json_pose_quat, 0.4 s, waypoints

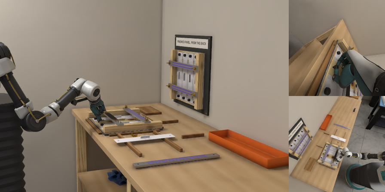R 523 -233 22, 34 -15 -93, 41 91 0, 3, tips 17 34 106, 18 59 109, 7 45 63, -10 43 56, -22 42 51. Base. Camera -554 -1847 509, 64 75 -18, 76 -65 1
{"arm": {"position": [0.523, -0.233, 0.022], "rotation": [0.186, 0.204, 0.960, -0.038], "gripper": 0.003, "thumb": [0.017, 0.034, 0.106], "index": [0.018, 0.059, 0.109], "middle": [0.007, 0.045, 0.063], "ring": [-0.010, 0.043, 0.056], "little": [-0.022, 0.042, 0.051]}, "base": [0.000, 0.000, 0.000]}

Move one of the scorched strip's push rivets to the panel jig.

{"arm": {"position": [0.523, -0.232, 0.023], "gripper": 0.000, "thumb": [0.020, 0.045, 0.101], "index": [0.021, 0.047, 0.100], "middle": [0.007, 0.046, 0.061], "ring": [-0.010, 0.044, 0.055], "little": [-0.022, 0.042, 0.050]}}
